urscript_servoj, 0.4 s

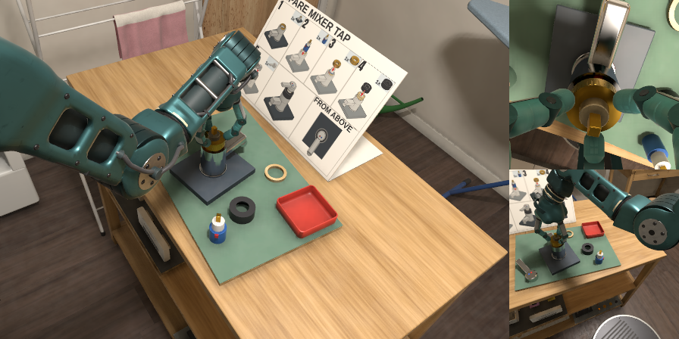R joints -7 26 75 34 -80 120, 547 121 138, 1 0 -100, -38 -93 0, 38, tips 0 -27 153, 23 13 152, -23 14 152. Torso joints 830. Base. Camera 24 -325 778, 57 36 -73, 62 -78 9
servoj([-0.1283, 0.4530, 1.3057, 0.5993, -1.4011, 2.0873])
rq_move(190)
set_thumb([0.000, -0.027, 0.153])
set_index([0.023, 0.013, 0.152])
set_middle([-0.023, 0.014, 0.152])
set_torso([0.830])
set_base([0.000, 0.000, 0.0000])

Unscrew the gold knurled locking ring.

servoj([-0.1208, 0.7158, 0.8109, 0.6470, -1.8067, 1.2125])
rq_move(185)
set_index([0.026, 0.015, 0.155])
set_middle([-0.025, 0.015, 0.154])
set_base([0.000, 0.000, 0.0001])
